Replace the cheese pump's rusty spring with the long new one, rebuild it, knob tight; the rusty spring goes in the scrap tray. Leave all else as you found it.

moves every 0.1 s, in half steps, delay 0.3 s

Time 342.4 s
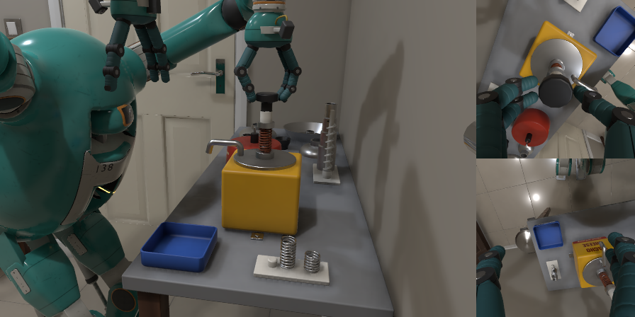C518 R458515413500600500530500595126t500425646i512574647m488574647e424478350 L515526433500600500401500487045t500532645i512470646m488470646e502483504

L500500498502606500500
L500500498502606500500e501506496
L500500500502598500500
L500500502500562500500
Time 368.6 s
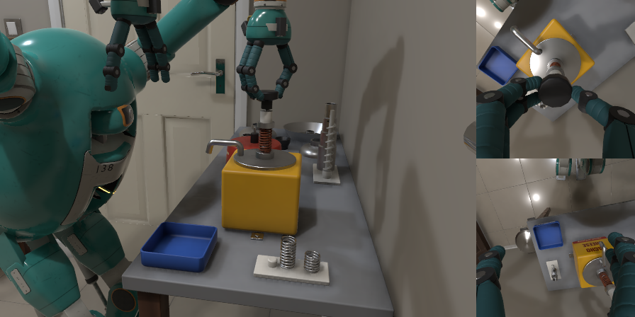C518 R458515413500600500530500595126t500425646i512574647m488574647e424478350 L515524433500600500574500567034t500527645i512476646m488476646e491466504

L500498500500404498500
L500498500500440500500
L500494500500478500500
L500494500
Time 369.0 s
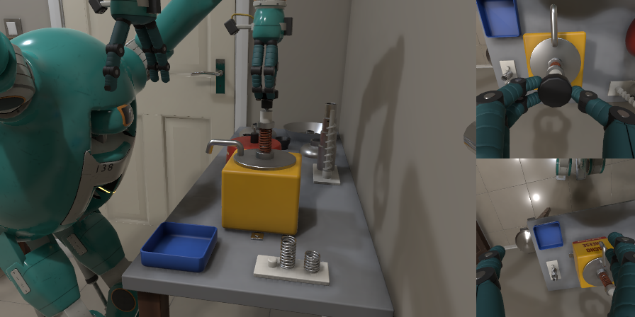C518 R458515413500600500530500595126t500425646i512574647m488574647e424478350 L515524433500600500508500600034t500526645i512475646m488475646e487462503

L500494500
L500496500
hold
hold
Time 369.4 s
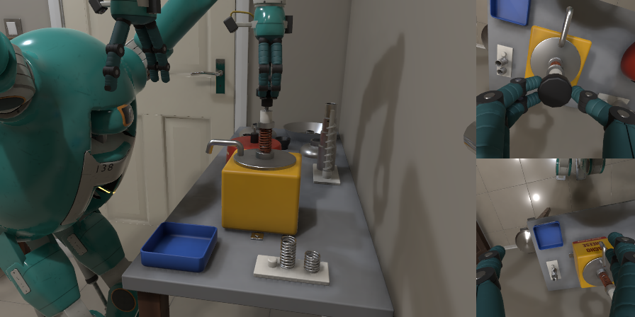C518 R458515413500600500530500595126t500425646i512574647m488574647e424478350 L515523433500600500498500600034t500526645i512475646m488475646e487462502

Rt500504500i500496500m500496500 L500482500
Rt500512500i500488500m500488500 L501466506
L512464529
R502500502t500510499i500490499m500490499 L526474557
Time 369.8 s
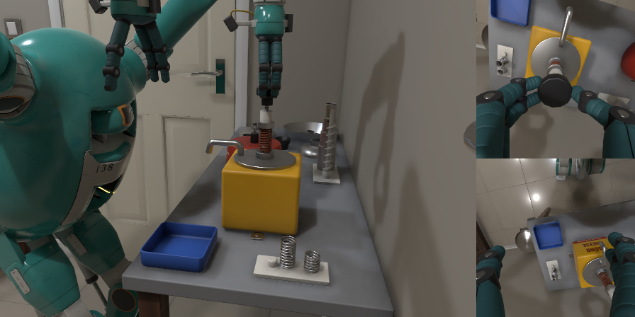C518 R458515413500600500530500595126t500426646i512573647m488573647e424478350 L515521433500600500498500600034t500526645i512475646m488475646e486461502

R517502508500504500500t500507500i500489500m500489500 L537488578e507488562
R536504513500508500500t500506500i500489500m500489500 L542496585
R559508520500512500500t500506500i500488500m500488500e542494524 L545500589
R578512525500514500500t500506500i500489500m500489500e553492535 L545500589e519510574
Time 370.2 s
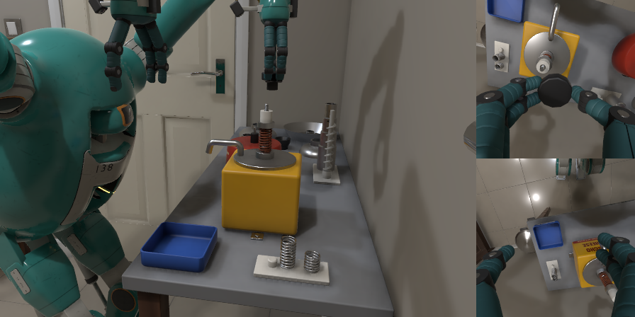C518 R460515413500600500531500595101t500440646i512558647m488558647e425478351 L520516443500600500498500600034t500526645i512475646m488475646e487459511

R587514530500516500500t500507500i500488500m500488500 L543502589e523520574
R589514532500518500500t500508500i500488500m500488500 L543504589500500502500e516518568
R589512532500518498500t500509500i500488500m500488500 L543500587
R589512532500518498500t500509500i500495500m500495500 L543500587e508520559
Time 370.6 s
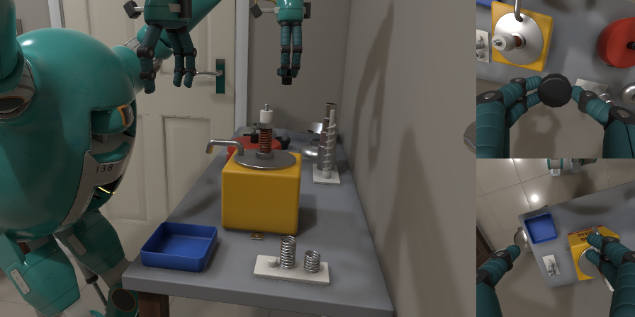C518 R473516418500600500539500592082t500446646i512545647m488545647e433477355 L529516460500600500498500600034t500526645i512475646m488475646e489459523

R591514532500518498500t500509500i500495500m500495500 L542502585e512528557
R591512532500518498500t500509500i500496500m500496500 L542500581
R587512530500518498500t500500499i500498500m500498500 L531500562
R581512527500516498500t500506499i500493499m500493499 L520500542
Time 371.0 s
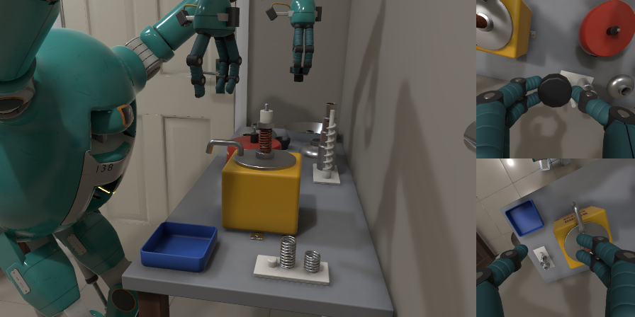C518 R495519426499600500553500585059t500458646i512534647m488534647e450478369 L539516481500600500498500600034t500526645i512475646m488475646e493465540

R561508520500512498500t500504500i500499500m500499500 L509500519
R542506514500508498500t500505500 L503500506
R521502507t500501500i500501500m500501500
Rt500509498i500493498m500493498
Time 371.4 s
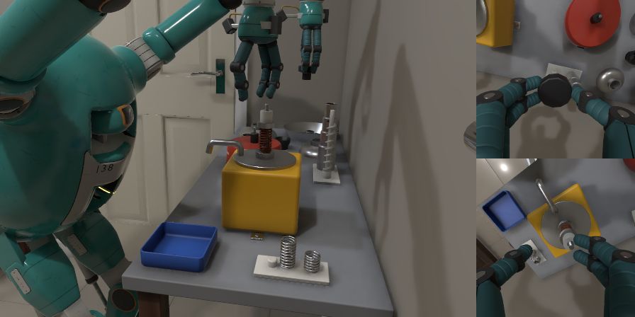C518 R512522432500600500563500578047t500464645i512529646m488529646e460480381 L544516492500600500498500600034t500526645i512475646m488475646e493467546

R500500500t500503500i500501500m500501500
R500500500500500500500
Rt500498501i500504501m500504501
hold
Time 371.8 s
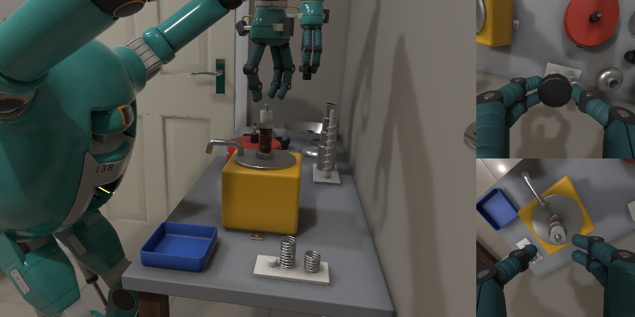C518 R515522433500600500564500577040t500470644i512527646m488527646e461481384 L544516492500600500498500600034t500526645i512475646m488475646e493467546

R498502500t500504500i500496500m500496500
R497510505i500495500m500495500
R497522507t500505500i500495500m500495500e499504496
R499532504t500506499i500496499m500496499e499506494
R498534502t500502500i500499500m500499500
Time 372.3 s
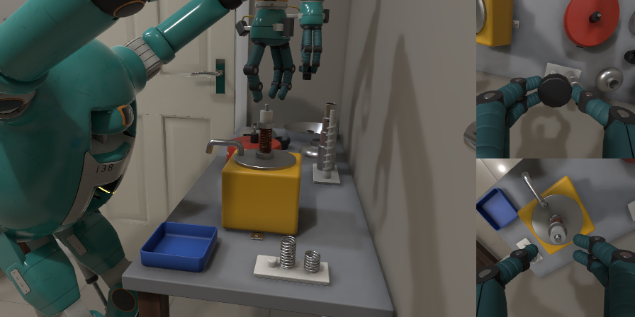C518 R515522433500600500564500577041t500471645i512528647m488528647e461481383 L544516492500600500498500600034t500526645i512475646m488475646e493467546

R498530500
R500524500
R500514500
hold
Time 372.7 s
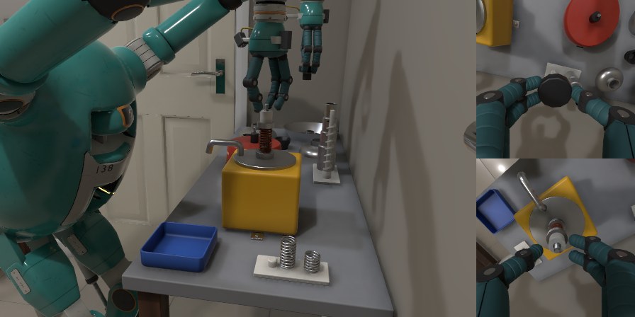C518 R514529434500600500564500577032t500475645i512525646m488525646e462483382 L544516491500600500498500600034t500526645i512475646m488475646e493468546

R500500500
hold
Rt500504500i500496500m500496500
Ri500495500m500495500
Rt500504500i500495500m500495500
Rt500504500i500495500m500495500
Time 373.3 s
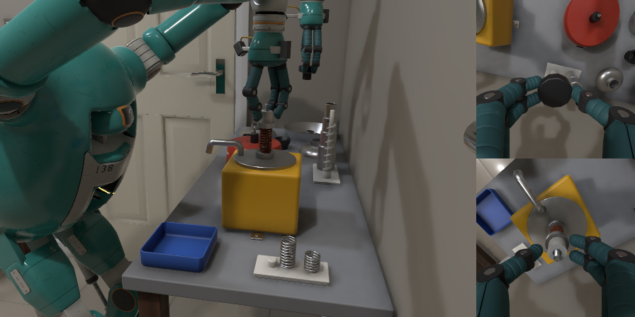C518 R515531434500600500564500577032t500476645i512524647m488524647e462484382 L544516491500600500498500600034t500526645i512475646m488475646e493468546

Rt500504500i500495500m500495500
Rt500504500i500495500m500495500
Rt500504500i500495500m500495500
Rt500499500i500495500m500495500
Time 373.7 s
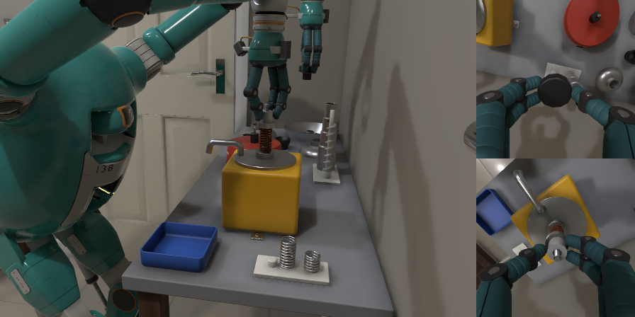C518 R515531434500600500564500577020t500481645i512518647m488518647e462484382 L544516492500600500498500600034t500526645i512475646m488475646e493468546

Rt500502499i500498499m500498499
Rt500507497i500496498m500496498
Rt500512496i500493497m500493497
Rt500512496i500492497m500492497
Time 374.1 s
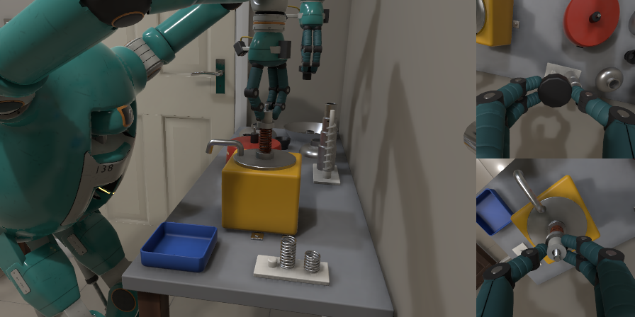C518 R515531434500600500564500577016t500482646i512515647m488515647e462484382 L544516492500600500498500600034t500526645i512475646m488475646e493468546

R500498500m500491497
R500486500
R500472500
R500454500
